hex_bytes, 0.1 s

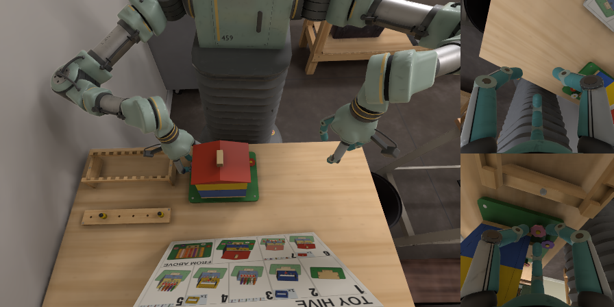R -140 654 311, 26 96 -7, 24 1 97, 33, tips 0 -24 146, 21 12 147, -21 12 147. L 258 516 281, 1 100 0, -46 0 -89, 57, tips 0 37 147, 31 -18 146, -32 -18 147. Base. Camera 705, -3 89 46, 100 3 0

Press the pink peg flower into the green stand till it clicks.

800800800800800800C4B800800800800800800800800800800800800800800800990800800800800800800800800800800800800
